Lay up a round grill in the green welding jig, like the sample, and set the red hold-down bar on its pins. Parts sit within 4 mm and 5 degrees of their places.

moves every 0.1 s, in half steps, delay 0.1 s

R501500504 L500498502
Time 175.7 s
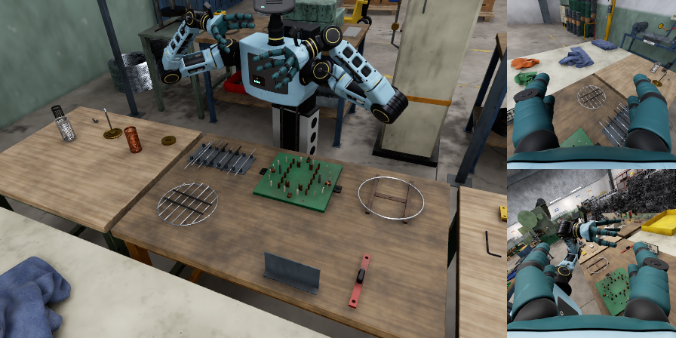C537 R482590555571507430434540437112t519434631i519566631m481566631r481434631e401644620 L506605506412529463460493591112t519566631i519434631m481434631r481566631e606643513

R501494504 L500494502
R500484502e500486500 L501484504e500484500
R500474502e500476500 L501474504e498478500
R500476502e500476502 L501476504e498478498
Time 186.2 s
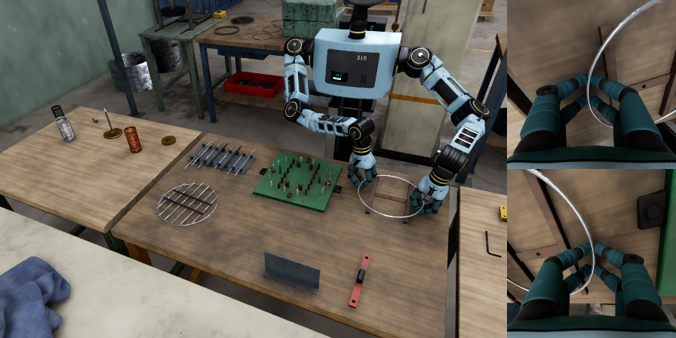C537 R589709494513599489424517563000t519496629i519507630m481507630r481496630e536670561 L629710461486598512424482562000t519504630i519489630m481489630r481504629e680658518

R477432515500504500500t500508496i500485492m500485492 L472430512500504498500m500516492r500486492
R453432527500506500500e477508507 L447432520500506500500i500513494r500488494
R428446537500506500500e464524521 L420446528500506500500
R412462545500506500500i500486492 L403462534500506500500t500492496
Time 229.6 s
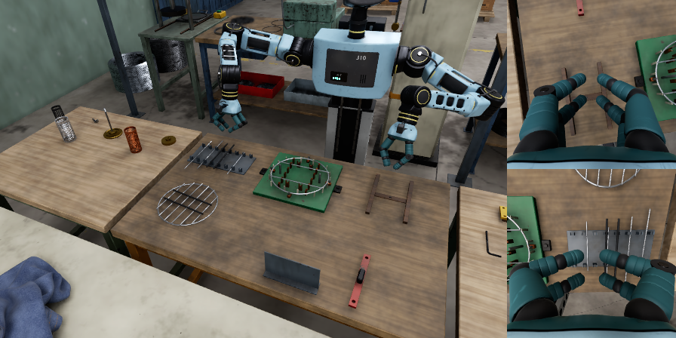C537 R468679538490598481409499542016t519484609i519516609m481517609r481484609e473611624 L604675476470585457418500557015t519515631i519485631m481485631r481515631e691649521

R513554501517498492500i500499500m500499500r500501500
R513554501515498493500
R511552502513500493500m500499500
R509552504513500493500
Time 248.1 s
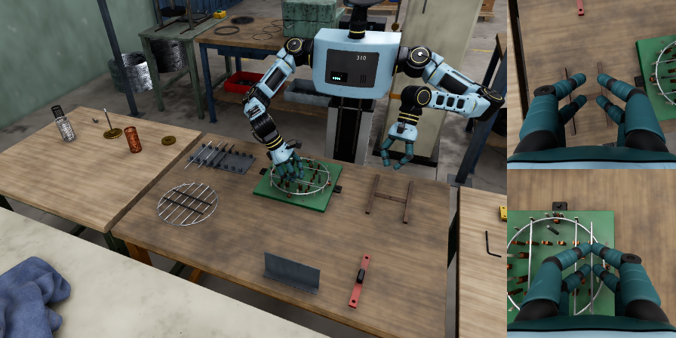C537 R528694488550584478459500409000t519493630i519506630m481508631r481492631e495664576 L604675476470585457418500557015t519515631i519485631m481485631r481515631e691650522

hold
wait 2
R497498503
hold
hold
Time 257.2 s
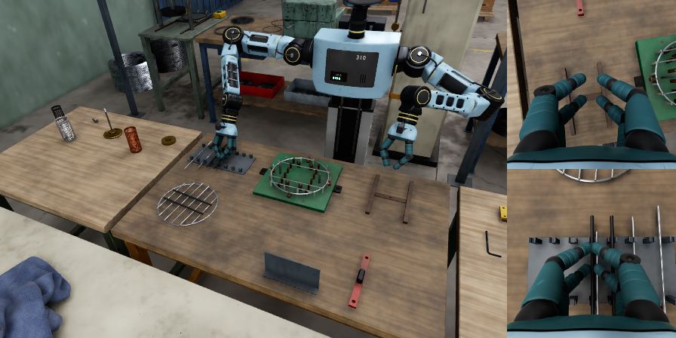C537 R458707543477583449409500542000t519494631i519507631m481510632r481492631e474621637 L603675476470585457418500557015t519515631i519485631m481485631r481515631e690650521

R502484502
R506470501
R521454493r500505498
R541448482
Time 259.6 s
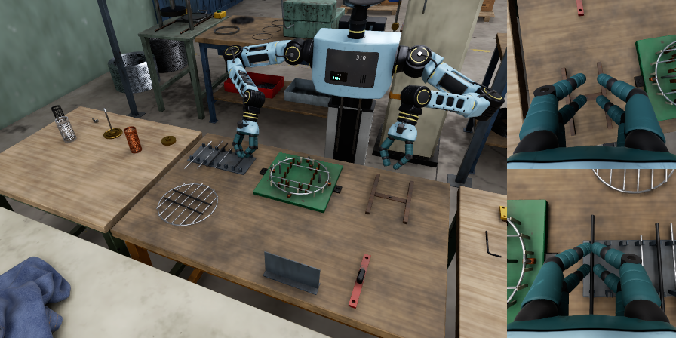C537 R480700533477583450409500542000t519494631i519507631m481510631r481491631e473640634 L604675476470585457418500557015t519515631i519485631m481485631r481515631e690650521

R500518502500498502500
R500528502
R500530502500498500500
R501526504500498500500
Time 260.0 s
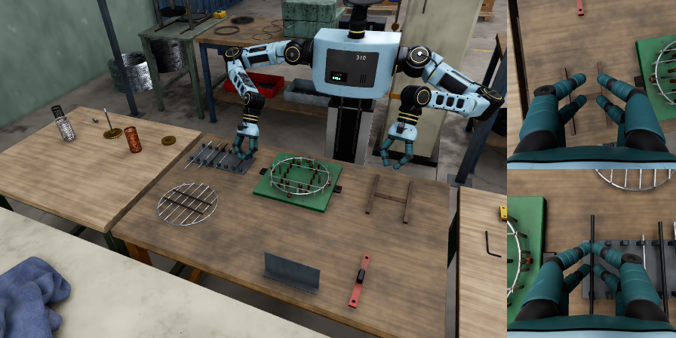C537 R480702533477583450409499541000t519494631i519507631m481510631r481491631e473642633 L604675476470585457418500557015t519515631i519485631m481485631r481515631e690650521

R503520503
R500512502
R500504502
hold
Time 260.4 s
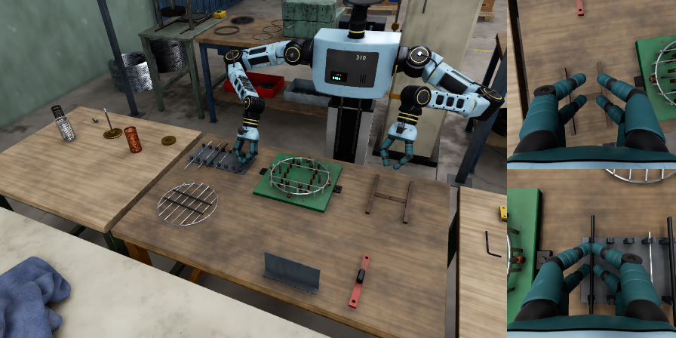C537 R480707533477583449409500540000t519494631i519507631m481510631r481491631e474644633 L604675476470585457418500557015t519515631i519485631m481485631r481515631e690650521

hold
hold
hold
Rt500500499i500498499m500496499r500504498
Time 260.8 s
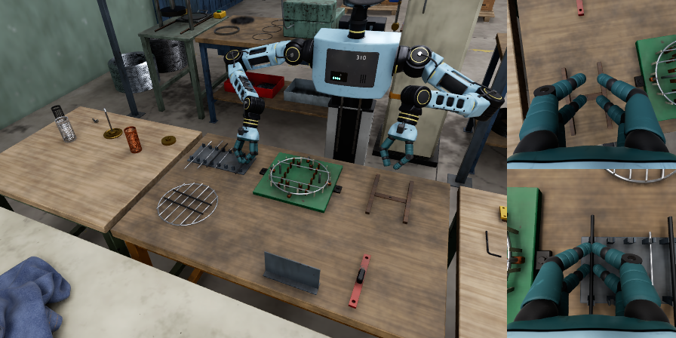C537 R480707533477583450409500540000t519494631i519507631m481509631r481491632e474644633 L604675476470585457418500557015t519515631i519485631m481485631r481515631e690650521

Rt500495500i500503500m500500499r500500499
Rt500490500i500509500m500505500r500495499
Rt500490501i500510501m500506501r500494500
Rm500506501r500494500
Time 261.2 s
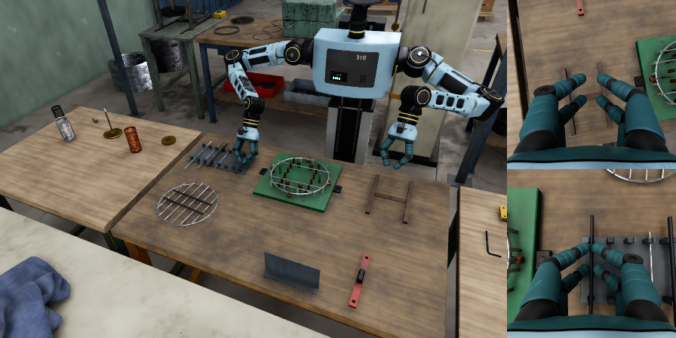C537 R480707533477583450409500541004t519489631i519510631m481511631r481489631e474644633 L604675476470585457418500557015t519515631i519485631m481485631r481515631e690650521

Rm500503500r500497500
R502490502i500501500
R502474502t500501500
R495454505t500501500
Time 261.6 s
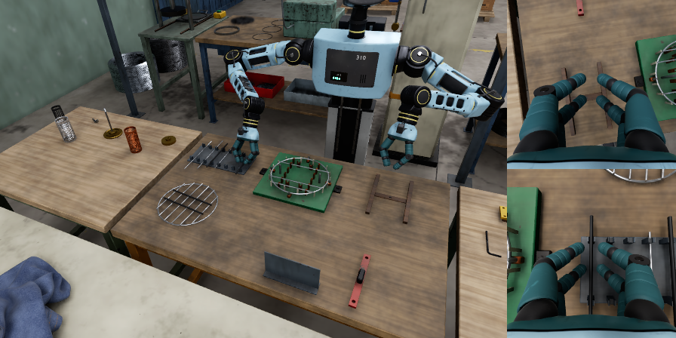C537 R480706533477583450409500540018t519483631i519517631m481516631r481484631e474644633 L604675476470585457418500557015t519515631i519485631m481485631r481515631e690650521

R484434510
R462432521i500499500
R434444533
R410462545500502500500
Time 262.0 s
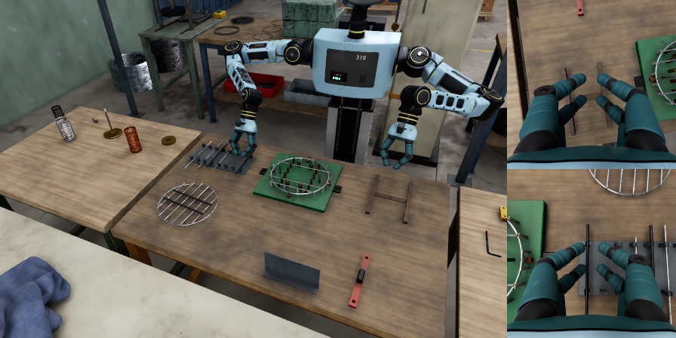C537 R477697535477583449409499540017t519484631i519517631m481516631r481484631e473633635 L604675476470585457418500557015t519515631i519485631m481485631r481515631e690650521

R397476550
R398488550498504500500
R407496544
R428506535498502500500e510470500
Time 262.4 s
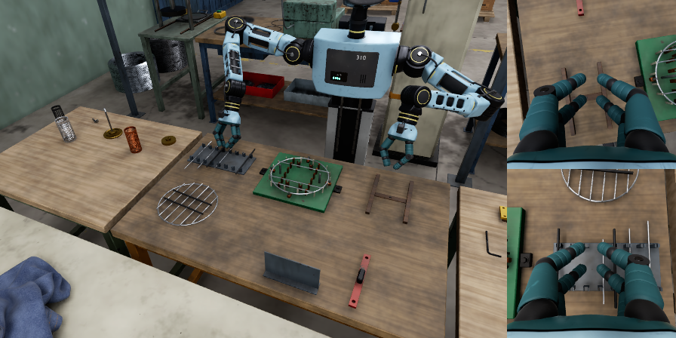C537 R458692543477583449409500542016t519484631i519516631m481516631r481484631e477608638 L604675476470585457418500557015t519515631i519485631m481485631r481515631e690650521

R454514525
R478516513
R493510506
hold
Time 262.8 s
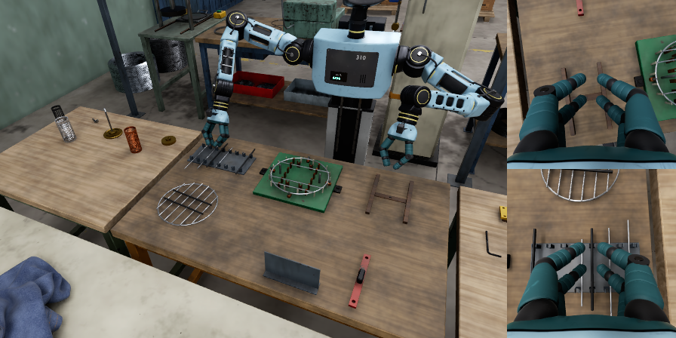C537 R450694547476583449409500542016t519484631i519516631m481516631r481484631e478606638 L603675476470585457418500557015t519515631i519485631m481485631r481515631e690650521

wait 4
R502498502
hold
hold
R504508501
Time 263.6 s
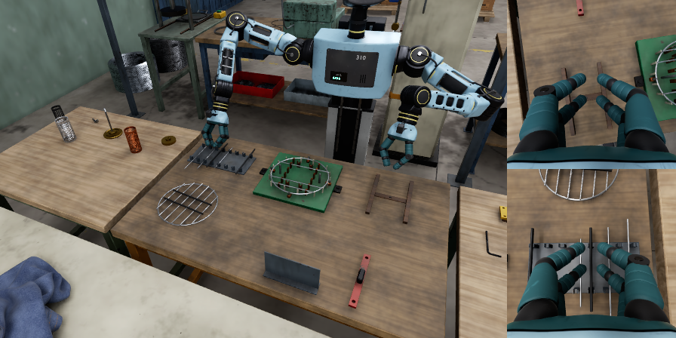C537 R450694547476583449409500542016t519484631i519516631m481516631r481484631e478607638 L604675476470585457418500557015t519515631i519485631m481485631r481515631e690650521

R504520501
R504534501
R502542502
R502544502
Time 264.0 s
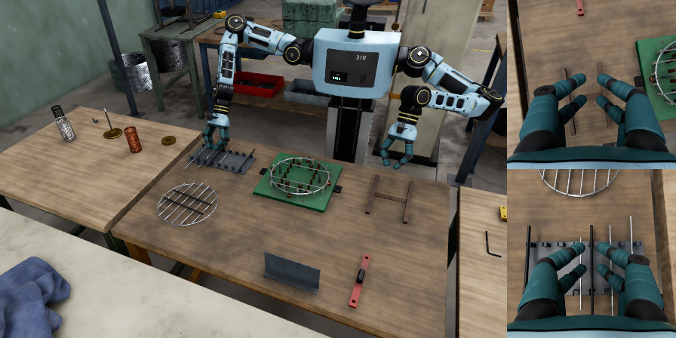C537 R450700547476583449409500542016t519484631i519516631m481516631r481484631e476611637 L604675476470585457418500557015t519515631i519485631m481485631r481515631e690650521

R502540502
R502532502
R502522502
R502512502
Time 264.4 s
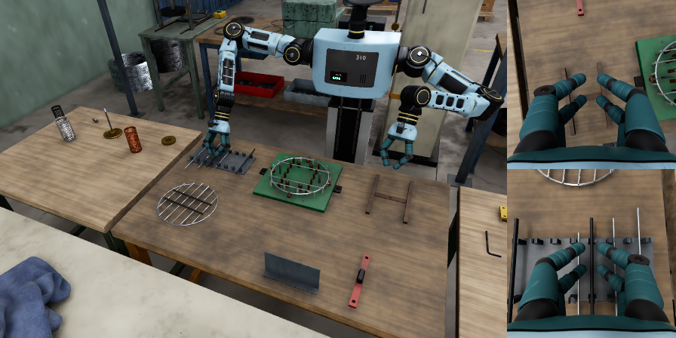C537 R450706547476583449409500542016t519484631i519516631m481516631r481484631e475617637 L603675476470585457418500557015t519515631i519485631m481485631r481515631e690650521

hold
hold
hold
Rt500506500i500495500m500495500r500505500
hold
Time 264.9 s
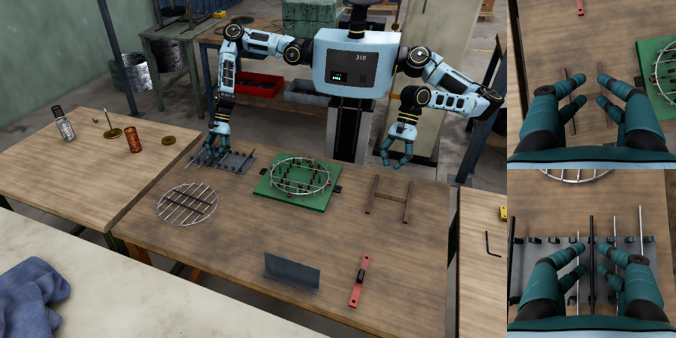C537 R450707547476583449409500542016t519484631i519516631m481516631r481484631e474618637 L604675476470585457418500557015t519515631i519485631m481485631r481515631e690650521

Rt500506500i500495500m500495500r500505500
Rt500506500i500495500m500495500r500505500
Rt500506500i500495500m500495500r500505500
Rt500505500i500495500m500498500r500505500
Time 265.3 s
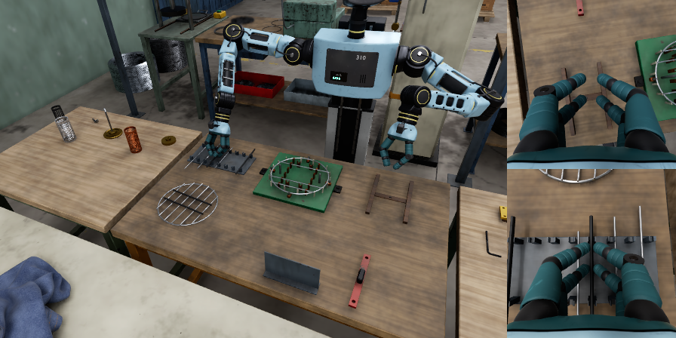C537 R450707547476583449409500542001t519492631i519510631m481510631r481490631e474618637 L604675476470585457418500557015t519515631i519485631m481485631r481515631e690650521

Rt500502499i500498499m500497499r500502499
Rt500504497i500493496m500492496r500507496
Rt500503498i500496497m500494497r500505497
Rt500502499i500496498
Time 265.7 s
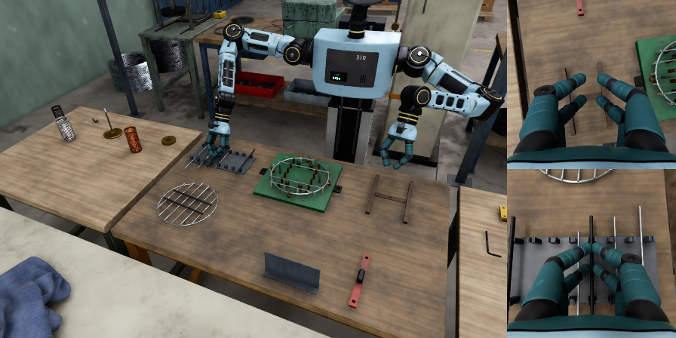C537 R450707547476583449409500542000t519495631i519507631m481509631r481491631e475617637 L604675476470585457418500557015t519515631i519485631m481485631r481515631e690650521

R500496502m500495498
R502484502
R504468499
R519452494
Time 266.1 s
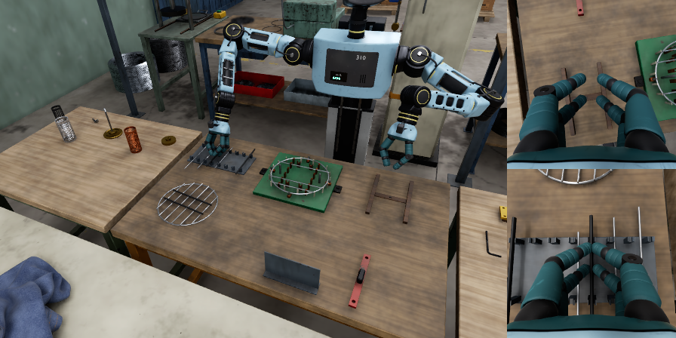C537 R450705547476583449409500542000t519495631i519508630m481509631r481491631e475617637 L603675476470585457418500557015t519515631i519485631m481485631r481515631e690650521

R540446485
R568454472
R588470462500498500500
R591488459
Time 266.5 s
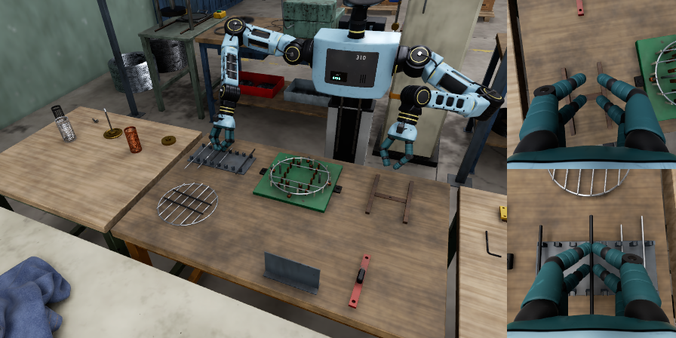C537 R458697543476583449409500542000t519494631i519508630m481509631r481491631e476613638 L604675476470585457418500557015t519515631i519485631m481485631r481515631e690650521

R582500463
R558510475
R534516486
R515514495
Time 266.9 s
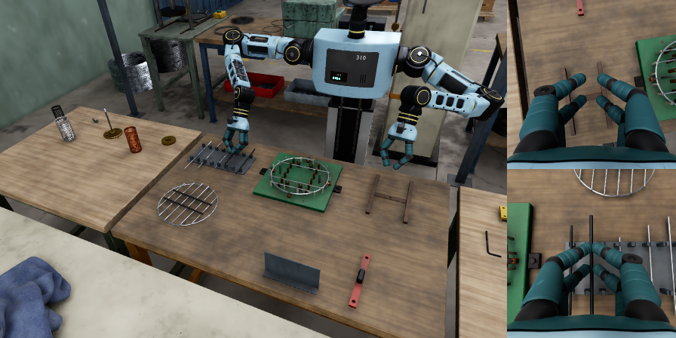C537 R471698537476583449409500542000t519494631i519508630m481509631r481491631e473624637 L604675476470585457418500557015t519515631i519485631m481485631r481515631e690650521

hold
hold
hold
R502508502
R505520503
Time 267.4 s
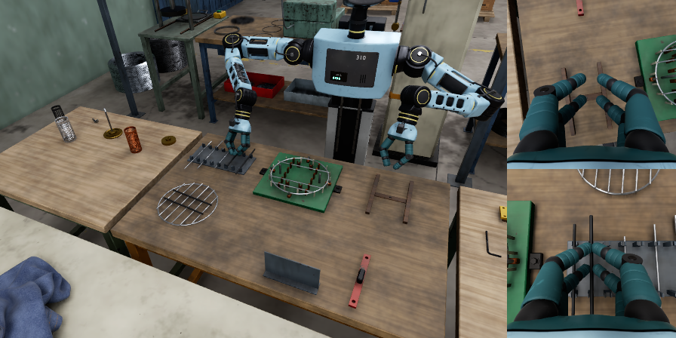C537 R472699537477583449409500542000t519494631i519508630m481509631r481491631e473627636 L604675476470585457418500557015t519515631i519485631m481485631r481515631e690650521

R505530503500502500500
R502532502
R502528502
R503522503
